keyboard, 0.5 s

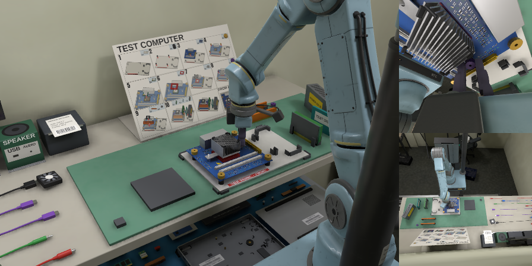R 104 559 917, 0 100 0, 0 0 100, 17. Base. Camera 625, -1 50 86, 100 2 0

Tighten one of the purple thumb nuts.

> a7 w5 e60 x10
